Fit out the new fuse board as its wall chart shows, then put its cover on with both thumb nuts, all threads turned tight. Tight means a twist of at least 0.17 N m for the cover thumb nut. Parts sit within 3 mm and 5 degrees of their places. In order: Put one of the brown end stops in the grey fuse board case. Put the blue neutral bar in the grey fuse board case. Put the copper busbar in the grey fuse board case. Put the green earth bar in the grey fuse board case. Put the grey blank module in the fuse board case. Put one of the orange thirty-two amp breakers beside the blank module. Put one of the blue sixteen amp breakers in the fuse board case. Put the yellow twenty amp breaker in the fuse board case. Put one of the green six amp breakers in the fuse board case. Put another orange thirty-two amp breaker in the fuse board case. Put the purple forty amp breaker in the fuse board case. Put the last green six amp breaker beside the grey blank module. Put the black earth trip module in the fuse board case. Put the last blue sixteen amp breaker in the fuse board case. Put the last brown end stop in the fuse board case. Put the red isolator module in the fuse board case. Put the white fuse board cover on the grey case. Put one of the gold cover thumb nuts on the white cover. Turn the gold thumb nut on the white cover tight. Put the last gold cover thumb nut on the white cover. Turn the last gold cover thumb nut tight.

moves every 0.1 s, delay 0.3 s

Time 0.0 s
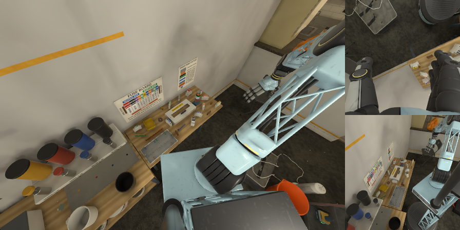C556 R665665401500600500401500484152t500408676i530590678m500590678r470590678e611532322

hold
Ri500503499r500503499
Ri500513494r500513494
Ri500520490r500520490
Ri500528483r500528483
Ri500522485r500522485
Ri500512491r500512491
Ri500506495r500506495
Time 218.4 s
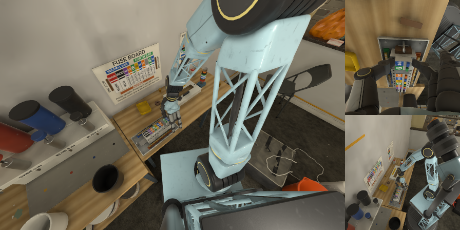C556 R491669352485598484566498425043t500468675i530602674m500534678r470599675e532506305

R533501518501508500500t500487501i500510493m500511501r500513491
R538503521501509499500i500511491m500506500r500512491
R536505519500509499500i500508493r500510492
R524506514500506499500
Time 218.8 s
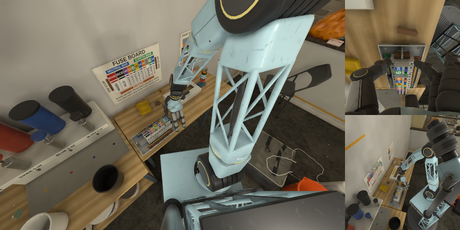C556 R498669356484598485562498421063t500456676i530614666m500543678r470612667e534506306

R513507507500503499500i500504497r500503497
R505505503
R502503501500501500500r500503497
Rr500504496
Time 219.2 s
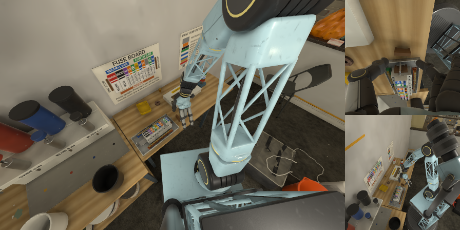C557 R510671363483598487553498415072t500451676i530623658m500547678r470622659e537507309

hold
R499500500
Rr500503497
hold
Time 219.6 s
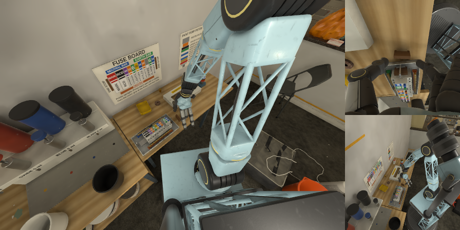C556 R511672364483598487552498415072t500451676i530625657m500547678r470622660e537508311

hold
hold
Rr500503497
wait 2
R500507500t500504500m500497500r500505496
R500515500t500505500m500495500
R500518500t500505500
R500516500501500499500t500505500m500495500
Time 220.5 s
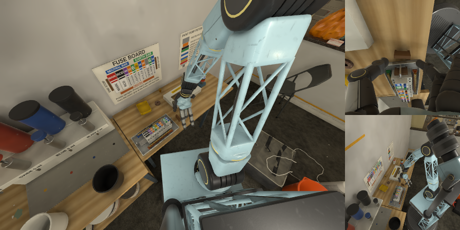C556 R511672364483598487552498415072t500451676i530625657m500547678r470620661e537508311

R500510499t500505500m500495500
R500505500t500505500m500495500
Rt500505500m500495500
Rt500505500m500495500
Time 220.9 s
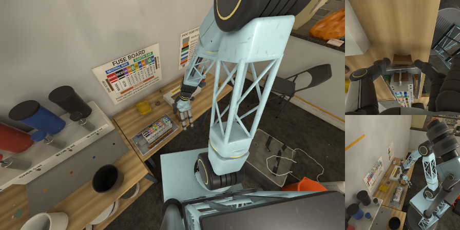C556 R511679364484598488552498415062t500456676i530625657m500541678r470625657e536510317

Rt500505500m500495500
Rt500506500m500495500
Rt500507499i500499501m500490498r500499501
Rt500521493i500496504m500467488r500496503
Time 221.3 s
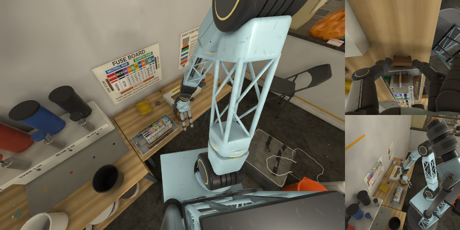C556 R511680364484598488552498415051t500462676i530625657m500536678r470625657e536511318

Rt500535486i500493506m500449475r500493506
Rt500539483i500491507m500444470r500493506
R500499500t500539483i500490507m500443469r500492506
R500492500i500494505r500492506
R500482499t500538484i500498502r500492506
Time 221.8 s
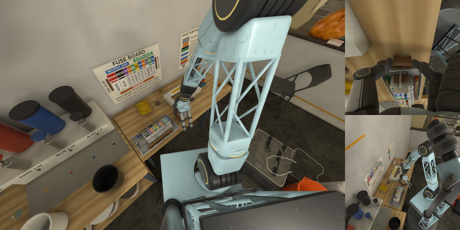C556 R511680364484598488552498415045t500465675i530619662m500533678r470620661e536511318

R498466498500498500500r500492505
R494453496500492500500i500499500r500492505
R486450490500480500500
R478456484499468500500i500501499r500494503
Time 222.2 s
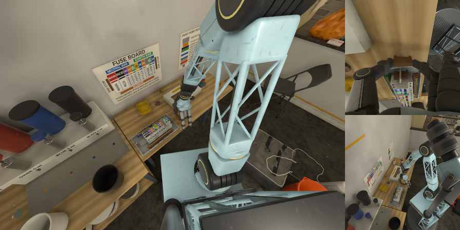C556 R511675364484598488552498415044t500466675i530609670m500534677r470611668e536509315

R472471480499460500500
R469485478499456500500r500495502
R468495476499454500500r500495502
R467499475499453500500r500495502
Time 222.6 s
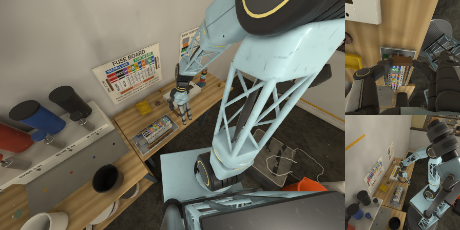C556 R504656359489598484577498436044t500466675i530603673m500534677r470602673e538504297

R467501475500453500500
R468500476500454501500
R469500476499455501500
R469500475499455500500
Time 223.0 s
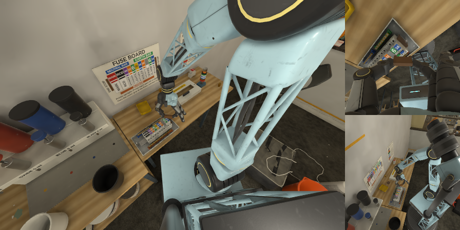C556 R492654349502598480600497497044t500466675i530603673m500534677r470597675e535503294

R468501475500455500500
R468500475500455501500
R469500475499454501500
R470500475499454501500e491502500
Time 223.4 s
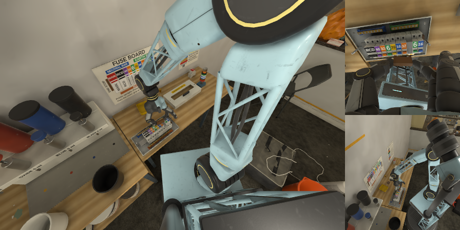C557 R479654338514598485580497559044t500466675i530603673m500534677r470596676e530504294

R469500475500455501500e492502500
R470500475500455501500
R470503474500455500500
R470507475500455500500
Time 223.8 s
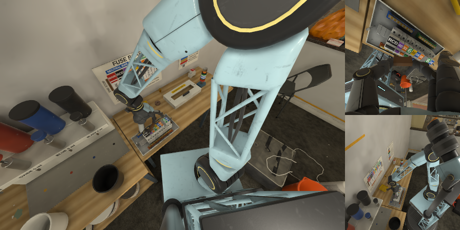C556 R466654328520598497526498596044t500466675i530603673m500534677r470596676e525504294

R472517477499458501500
R476527479499463501500
R484537486499474500500
R491540492500485500500
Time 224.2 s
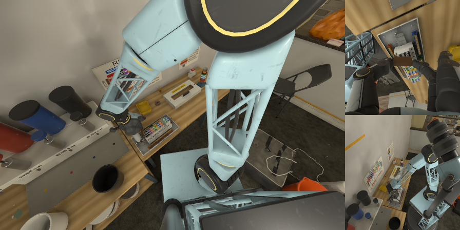C556 R453656318518598510462498592044t500466675i530603673m500534677r470596676e521505294

R498533498
R501522499500499501500
R501511500
R501505500
